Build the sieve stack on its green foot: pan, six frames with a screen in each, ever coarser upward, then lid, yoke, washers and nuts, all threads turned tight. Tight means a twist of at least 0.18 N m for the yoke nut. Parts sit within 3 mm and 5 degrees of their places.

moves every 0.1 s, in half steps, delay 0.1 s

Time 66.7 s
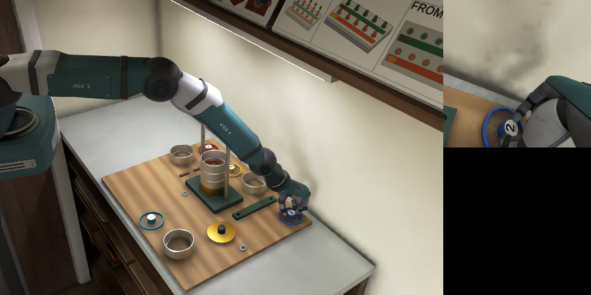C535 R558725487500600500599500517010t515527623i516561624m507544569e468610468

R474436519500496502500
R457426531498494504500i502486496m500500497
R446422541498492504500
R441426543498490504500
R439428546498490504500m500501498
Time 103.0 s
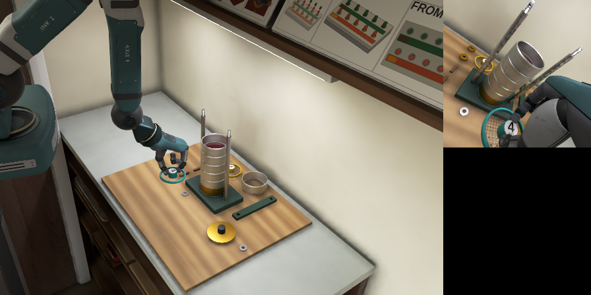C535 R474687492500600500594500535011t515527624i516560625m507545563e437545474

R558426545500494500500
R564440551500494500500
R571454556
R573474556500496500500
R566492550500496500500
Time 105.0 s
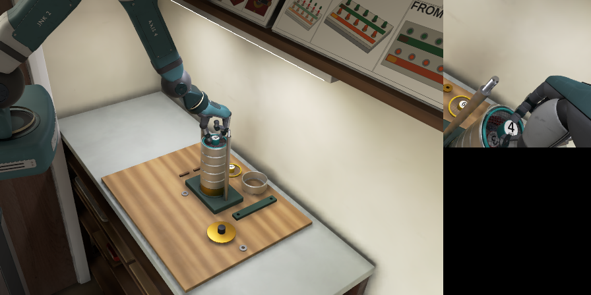C535 R501679512503600503592496539011t515527624i516560625m507545563e439549479

R500520500
R500510498
hold
hold
hold
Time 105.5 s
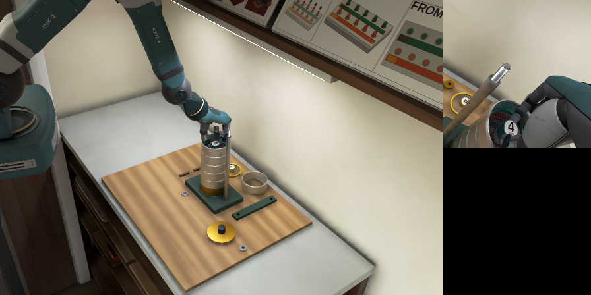C535 R501682512503600503592496539011t515527624i516560625m507545563e441551480

Rt501511498i501488496
Rt500504499i500496499
Rt500499500i500501500
R500502500t500497500i500503500
hold
Ri500501500
R500496500t501500500i500502500m500500501
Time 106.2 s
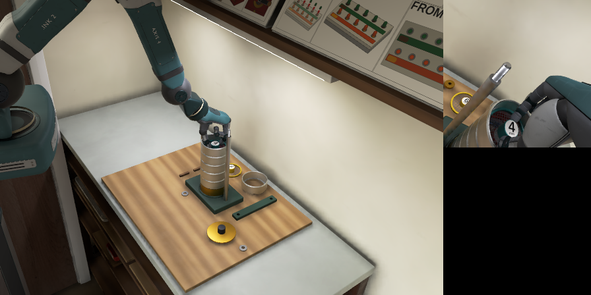C535 R501683512503600503592496539015t515524624i516563625m507545563e441551480

R500476500t500501500i500504500m500499505
R500458500i500505500m500498507
R500468498m500498508
R500488500t500500501m499500506
Ri499501501
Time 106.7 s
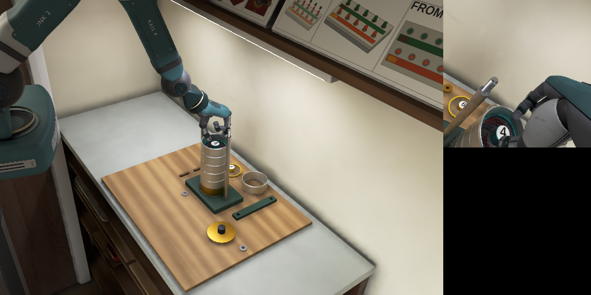C535 R500676512503600503592496539016t515524624i516568625m507543571e437547478

hold
R504498500500502502500t500506500i499497500m500500502
R526490501503508506500i500494500
R553484504505516511500t500506500m500500501
R573492505508522515500t500501500i500499500
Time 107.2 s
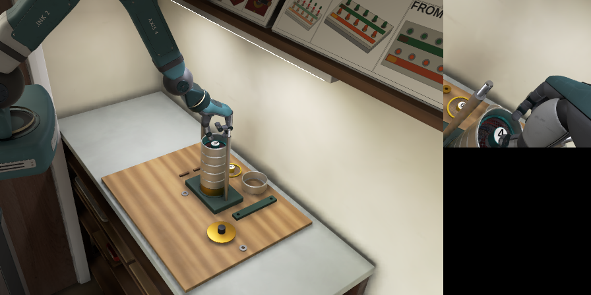C535 R504675512500600505593498535011t515529625i515566626m506543574e438548478

R583504506508526517500t500509498i501492498m500500499
R583528506508528519500t500501499i500498499m500501500
R577554505508530519500t500508498i501491498m500500499
R569576504508528517500t501512496i502488496m500500497
R565586504508528517500t501514496i502486496
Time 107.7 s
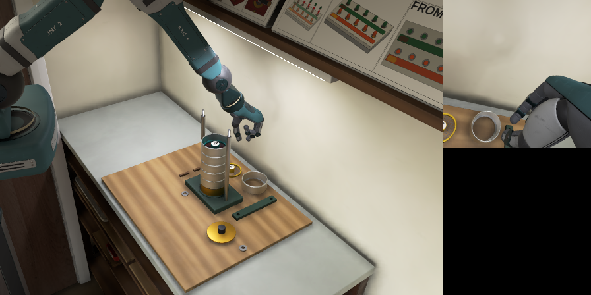C535 R524683515485598514598514512000t515536623i516558624m506544573e452564480

R561592507506528519500t500493502i499507502m500500501
R559594509504526520500t499489503
R556594509502524520500
R549590508502520518500i499504501m500500501
R533574506501514510500
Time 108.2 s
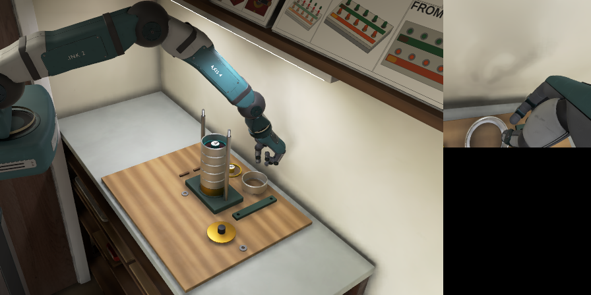C535 R539707517470593523594533489006t515532624i516562625m506544574e464596482

R516556502500508504500
R506530501
hold
hold
R500500498500500500500
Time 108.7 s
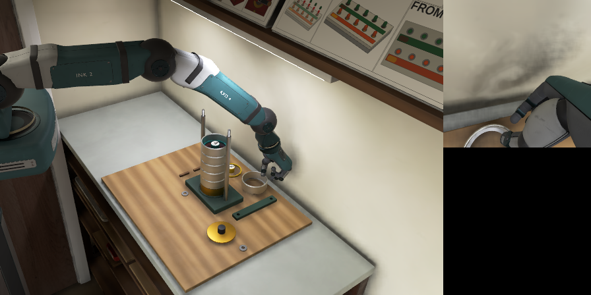C535 R543716518468592525592536485007t515531624i515562625m506543574e465607482

hold
hold
R500506500
R498514500
R498524500
R500528502
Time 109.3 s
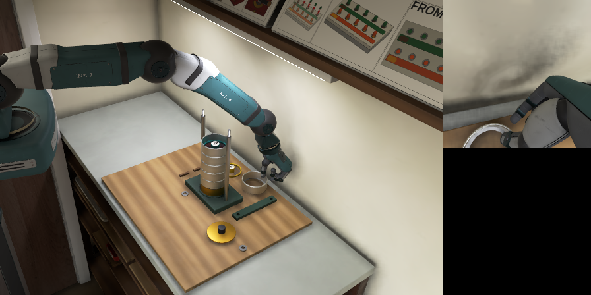C535 R542719518468591525592536485007t515531624i515562625m506543574e465609482

R500528500
R500522500
R500512500
hold
hold
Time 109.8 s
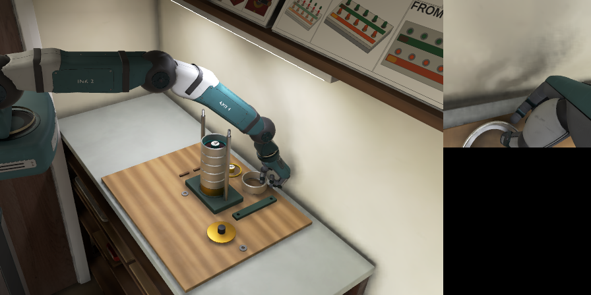C535 R543724518468591525592536485007t515531624i515562625m506543574e464614482

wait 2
Rt500505500i500496500
hold
Rt500505500i501495500
Rt500505500i501495500
Rt500504500i501495500
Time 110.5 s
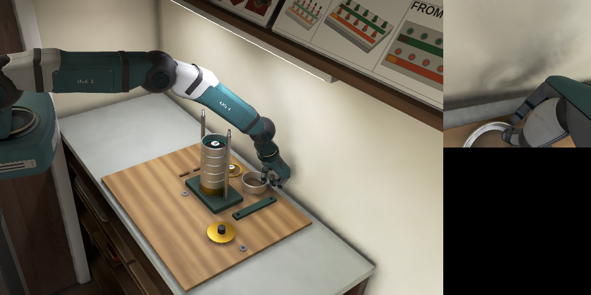C535 R543724518468592525592536485000t515536624i516557626m506543574e464614482

Rt500505500i500495500
Rt500499500i500495500
Rt500505498i500496498
Rt501511496i502491496m500500497
Rt502517494i503488494
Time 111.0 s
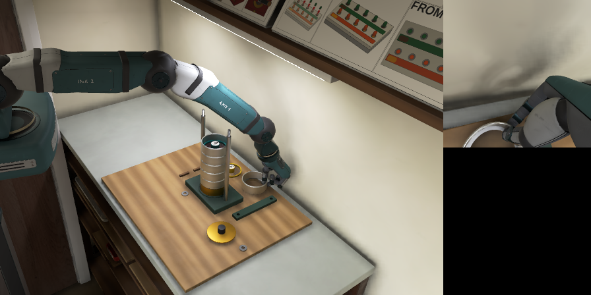C535 R543724518468592525592536485000t515538624i516553625m506543574e464614482

R500496498t501515495i502488495m500500497
R497480492500502500500m500500497
R496462484500504500500i501488495m500500497
R491450461500506500500t503513496m500500497
R484448437500510502500m500500497
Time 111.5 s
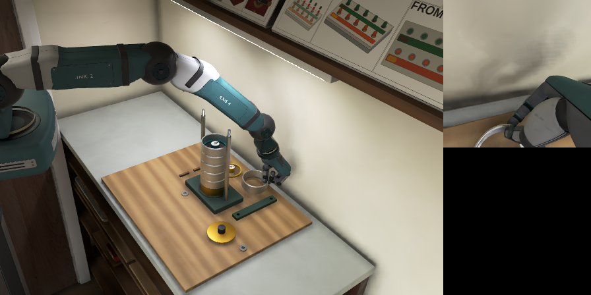C535 R542717514469592526592536482000t514540624i517553625m506544568e465604481

R476458418500514502500
R470472405500516500500m500500497
R464484402502518498500
R458490402502518498500m500500497
R445494412500516500500
